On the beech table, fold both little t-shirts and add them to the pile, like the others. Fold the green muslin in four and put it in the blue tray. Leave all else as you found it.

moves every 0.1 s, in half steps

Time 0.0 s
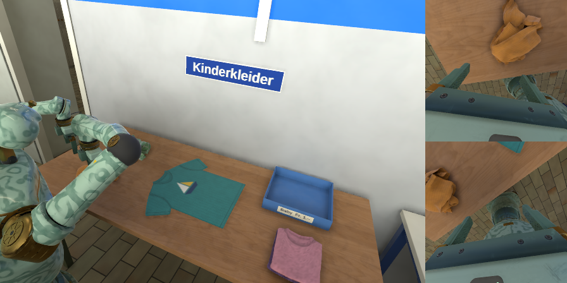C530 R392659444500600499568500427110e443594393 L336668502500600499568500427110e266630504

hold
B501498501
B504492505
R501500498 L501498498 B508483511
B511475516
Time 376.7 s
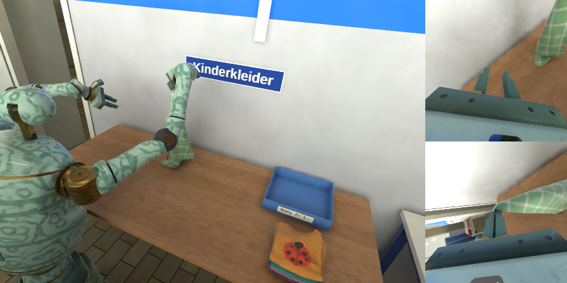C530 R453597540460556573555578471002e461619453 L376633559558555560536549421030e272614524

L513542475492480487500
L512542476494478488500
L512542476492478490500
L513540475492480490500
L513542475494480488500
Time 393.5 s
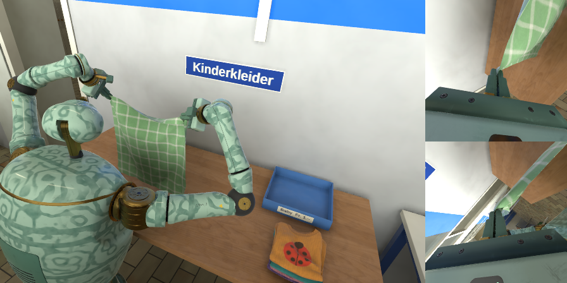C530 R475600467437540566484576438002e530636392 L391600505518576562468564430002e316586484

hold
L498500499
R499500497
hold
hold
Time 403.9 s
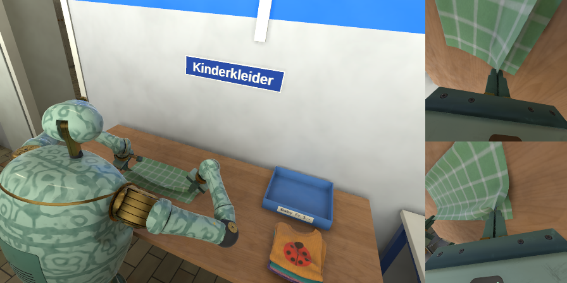C530 R483705474459587526578548460002e521673391 L392705512484590540464533413002e333638508

R493518485498492496500 L491520484497500501500
R496506495498496499500
hold
hold
R498504492 L497504493
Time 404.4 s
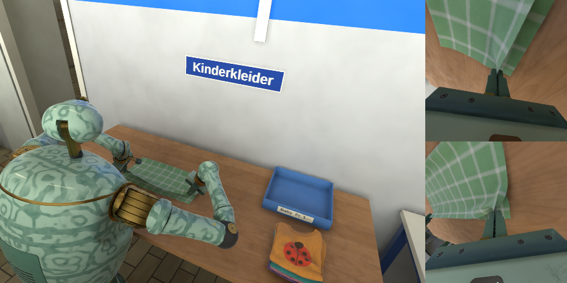C530 R482707472459588525580547462002e521674390 L392707511484591539464532412002e333639508

R497510486 L495510487
R496514485 L493514483
R496514485 L491514484
R494514484 L491514484
R496512485 L491514484
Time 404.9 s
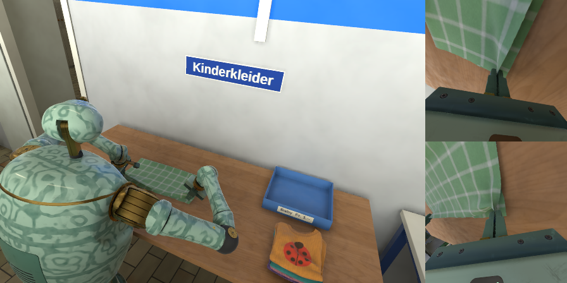C530 R481711468460588525580547462002e521675386 L390711507484591539464532412002e333641508

R497506491
L498502496
hold
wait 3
R500500500500500500518 L498498499500500500518
hold
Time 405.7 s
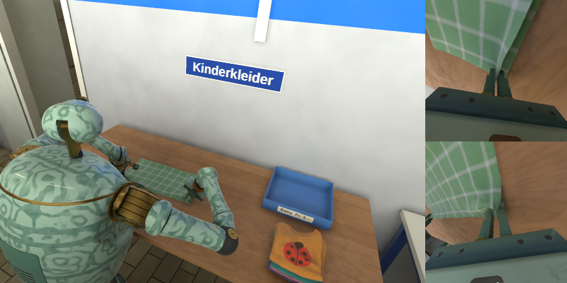C530 R481712468459588525579547462013e521675384 L389712506484591539464532412007e333642508

hold
hold
R501498498
L499500497
R505498496 L497500493
R510500492 L495500489
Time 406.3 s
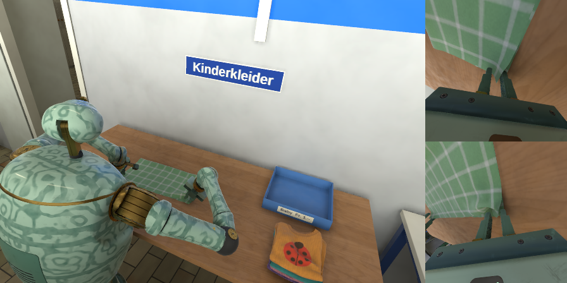C530 R482711467459588525580547462020e521675384 L389712505484591539464532412020e333642508

R515500489 L491498484
R517498485 L488496479
R517496485 L488496479
R516496487 L489498480
R511492488 L491494484
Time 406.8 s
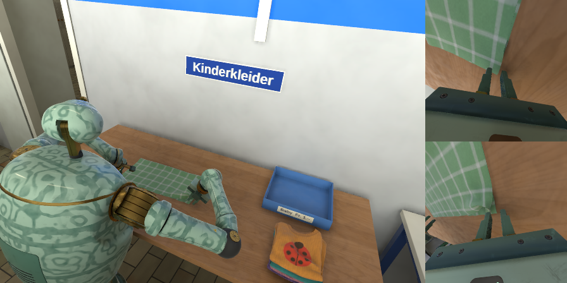C530 R486711464459588525579547462020e522672380 L387711501484591539464532412020e332641508

R507486490 L492486487
R504476491 L494476491
R501464491e505486496 L495464494
R500454490 L496454495
R498448489 L496446495
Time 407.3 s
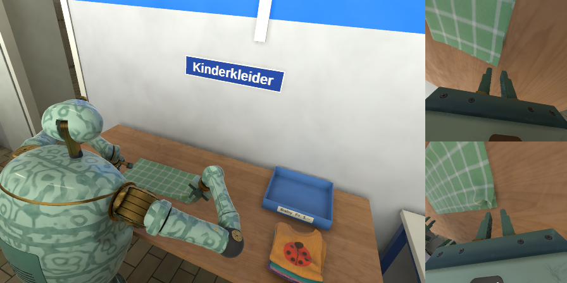C530 R487703462460588525579547462020e524668378 L385703498485591539464532412020e331634507

R498458492 L497456498e494472498
R499478497 L497478501
hold
R500498500500500500500
hold
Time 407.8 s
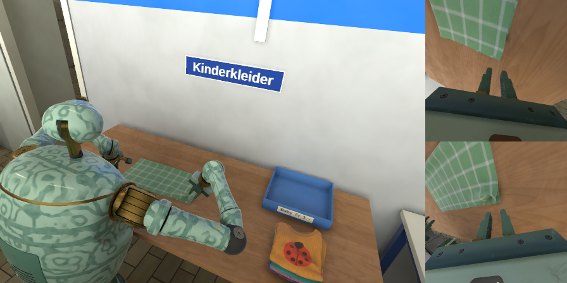C530 R487698461460588525580547462020e525665378 L385698498484591539464532412020e330630507

hold
R485502511492502487492
R470502523484504474500
R465500529482504470493 L500500500
R468500529482504470495
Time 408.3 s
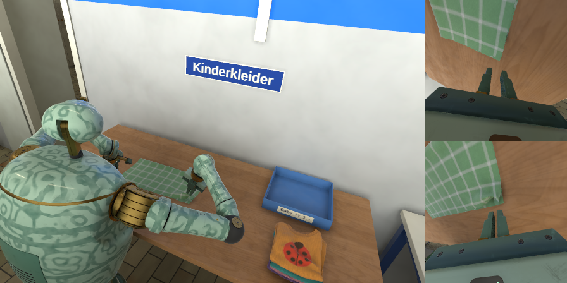C530 R482698465474595517585531457007e525665391 L385698498484591539464532412020e330630507

R471502524483504471497
R472502522485502475500
R475504522486502478500
R476504520488502479500
R477506518489502480500
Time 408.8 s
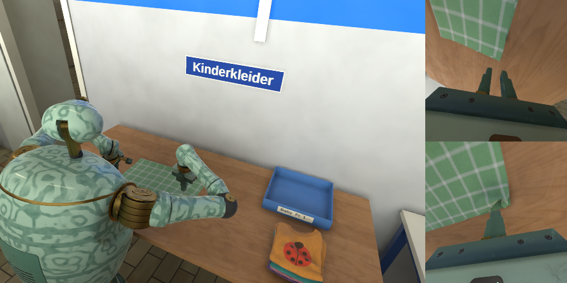C530 R475699471497600503588504452000e520660413 L385698498484591539464532412020e331630507

R479506517491502484500
R481508516492502490500
R485508514496502492500
R488510511
R489512509499500497500
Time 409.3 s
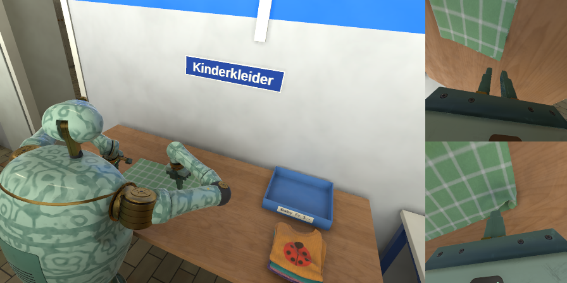C530 R471702475508600497587492451000e515658423 L385698498484591539464532412020e330630507

R489520509e485520511
R490524510e484528506
R494528508
R497528505
R496524502
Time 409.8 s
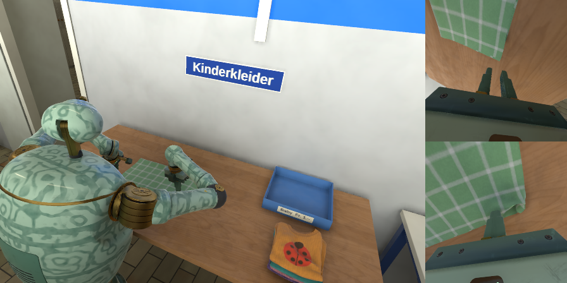C530 R469709478508600496587491451000e511664425 L385698498484591539464532412020e330630507

R500518500
R505514496
R509512494
R510510492
R510506492
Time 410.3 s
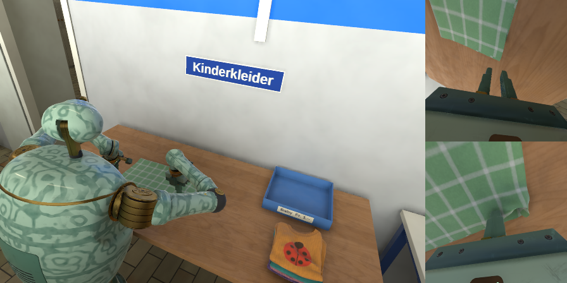C530 R470713477508600497587491451000e511667422 L385698498484591539464532412020e330630507

R513502492
R514500490
R515500489
R516498487
R519498486
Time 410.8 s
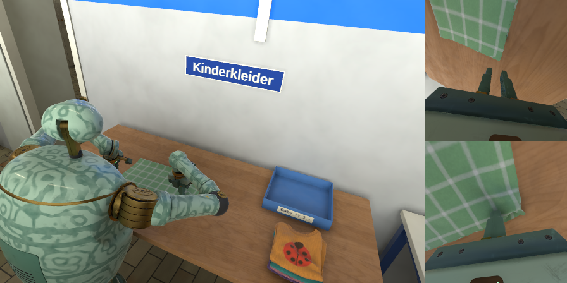C530 R474713474508600497587491451000e514667419 L385698498484591539464532412020e330630507

R519500486
R520500485
R520498485
R521498483e509504480
R521500483
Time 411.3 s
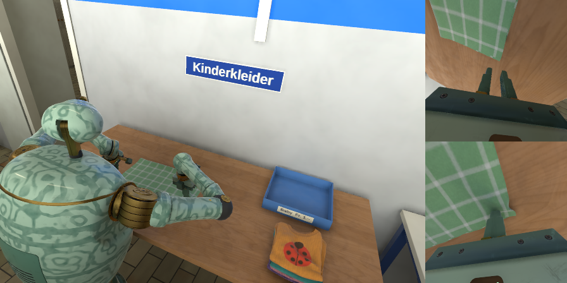C530 R480713471508600497587492451000e517667413 L385698498484591539464532412020e330630507

R520500485
R519498484
R519498484
R517500485
R516500487
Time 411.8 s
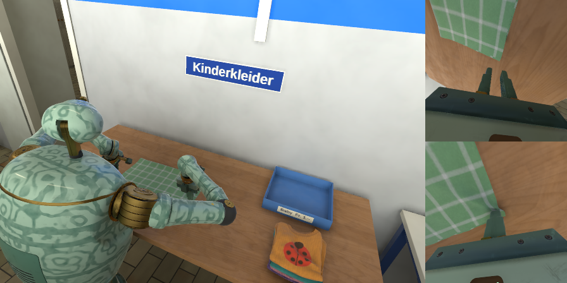C530 R485713467508600497587492451000e520666407 L385698498484591539464532412020e330630507

R514498487
R514494487
R511490488
R510484490
R510478490
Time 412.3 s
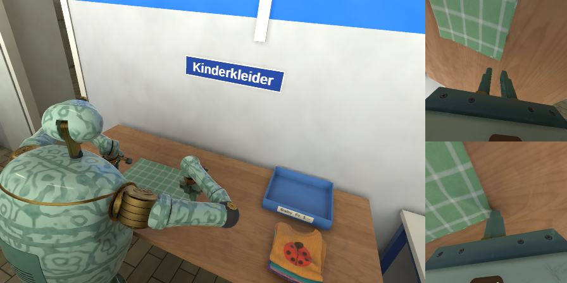C530 R489712464508600497587492451000e522664403 L385698498484591539464532412020e330630507

R510472490
R508466491
R507464490
R506468492
R503480495
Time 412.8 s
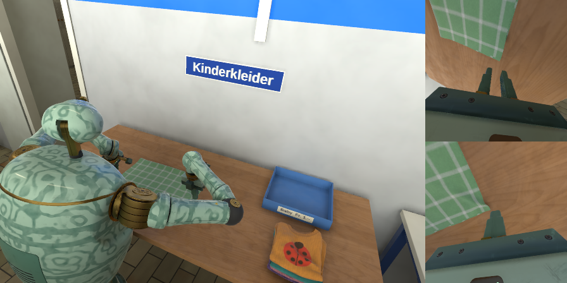C530 R491703461508600497587492451000e525658402 L385698498484591539464532412020e330630507

R499492497
hold
hold
B500501500
B501509500
B502524500
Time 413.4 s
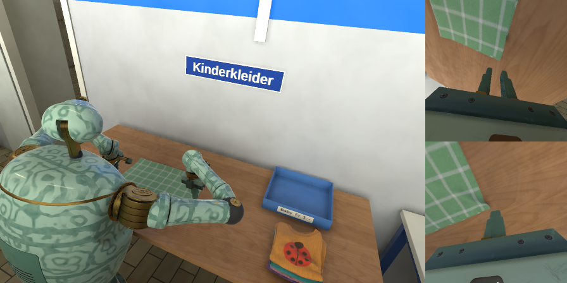C530 R490702462507600497587492451000e524657402 L384698499484591539464532412020e329630508

R496498502498500499500 B504538499
B505547499
B505550499
B504545499
B503535500
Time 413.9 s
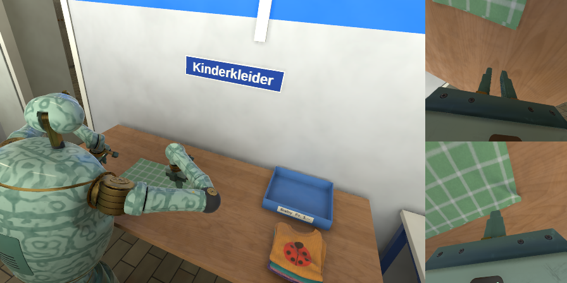C530 R469702473508600496587491451000e503657414 L363698511485591539464532412020e309630520

B502520500
hold
hold
hold
hold
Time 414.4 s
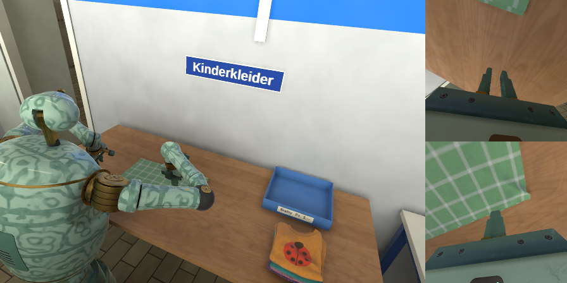C530 R465702476508600496587491451000e499657416 L359698513484591539464532412020e305630522

hold
hold
hold
hold
R496498499500500500540 L502498501500502500524
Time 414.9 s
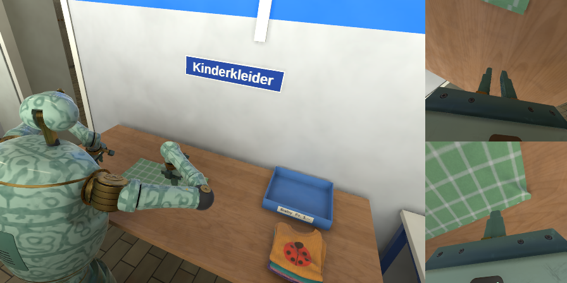C530 R465702476508600496587491451000e499657416 L359698513484591539464532412020e305630522

R481492504501500503540 L511490512496510502500
R461484507502498504540 L522484525492518504500
R453482509502496504510 L526484530489522505500
R453484509502498504500 L527484528489524505500
R453484509502498504500 L528484527491524506500
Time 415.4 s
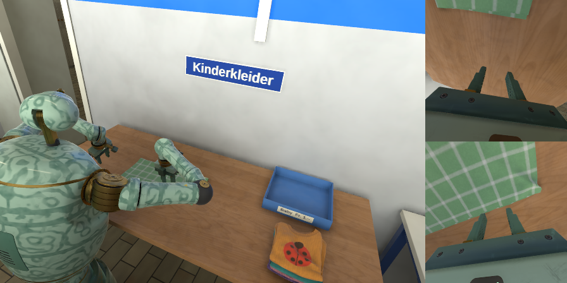C530 R456699478505600498588494452044e498656422 L364695519487593535449524417044e304631522

R452484510502498504500 L528486527491524506500
R453486511501498506500 L525488527491524503500
R453488511501498506500e484502533 L525488527491524503500
R453488511e483502535 L526490525492524504500
R454490510501498503500 L526492523492524504500
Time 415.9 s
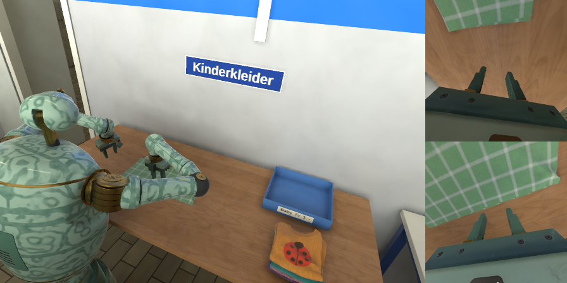C530 R443695481502600499589498454044e494654431 L372692527489595528431513429044e307634523

R455492513501498503500 L526492523493524503500
R456492514502498501500 L526492523492524502500
R456494514502498501500 L524496522492526502500
R457496516501498503500 L524496519493526500500
R457496516e474504533 L525496520494524501500
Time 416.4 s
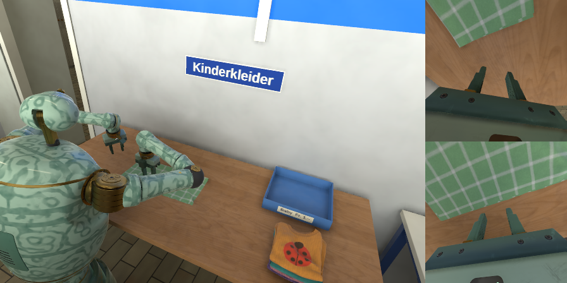C530 R431694485500600499589499455044e488653441 L379690533493597523416507447044e310637523

R457496516502498501500 L524496519494524501500
R457500519 L525498517493526500500
R455502520500498500500 L523498516494526498500
R454502521 L523500516494528498500
R451502522499498497500e458502539 L523502516494530498500
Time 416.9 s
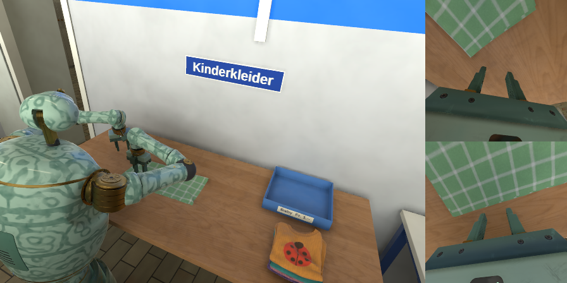C530 R419694490501600499590499456044e479652451 L385690538498599517405503469044e315641523

R451504522 L526504515494532498500
R450504524499498497500 L526506515494534498500
R451506525 L529508515492534497500
R451508522499498497500 L527510517492536497500
R452508520499498497500e451506529 L527514514492536497500
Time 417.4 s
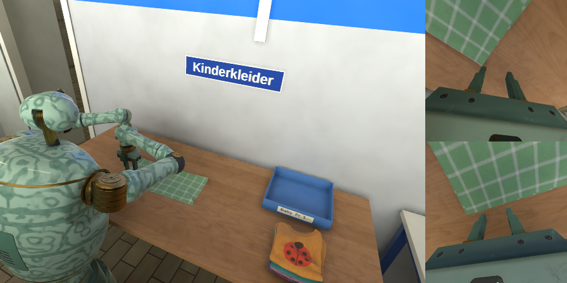C530 R406696496504600498591496458044e466652461 L393692543504600509400504500044e321646523

R454508521499500497500e450508526 L525514513492536497500
R456510521499500497500e452506523 L525514513492534497500
R459510520499498497500e455504520 L524516512495532497500
R463510518499498497500e457506516 L522518508495528497500
R467510516 L520518506495524497500
